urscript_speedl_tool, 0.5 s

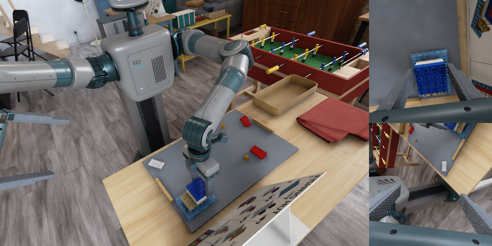R -348 346 341, 35 67 65, -39 74 -55, 128. L 0 653 414, 0 100 0, 57 0 -82, 72. Camera 732, -6 65 75, 100 10 0

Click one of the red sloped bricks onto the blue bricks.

speedl(in_tool([0.000, 0.000, 0.000, 0.00, 0.00, 0.00]), a=5) # right
rq_move(0) # right
speedl(in_tool([0.033, -0.007, -0.061, 0.01, 0.00, -0.44]), a=5) # left
rq_move(111) # left
